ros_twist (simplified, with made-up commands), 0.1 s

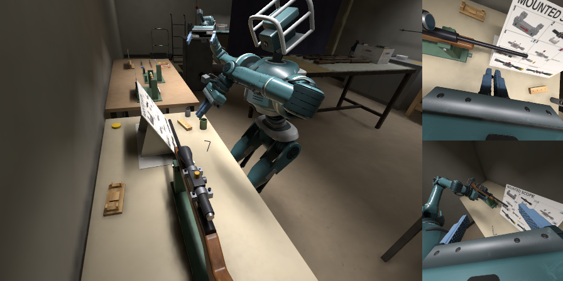R 343 -220 472, 46 81 -36, 85 -52 -8, 110. L 445 142 258, 56 -8 -82, -2 -100 8, 7. Base. Camera 675 860 629, -31 -77 -55, -94 33 7

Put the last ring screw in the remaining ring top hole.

right_twist: {linear: {x: 0.000, y: 0.000, z: 0.000}, angular: {x: 0.00, y: 0.00, z: 0.00}}
right_gripper: {position: 0.110}
left_twist: {linear: {x: 0.000, y: 0.000, z: 0.000}, angular: {x: 0.00, y: 0.00, z: 0.00}}
left_gripper: {position: 0.000}
cmd_vel: {linear: {x: 0.041, y: 0.163}, angular: {z: 0.01}}
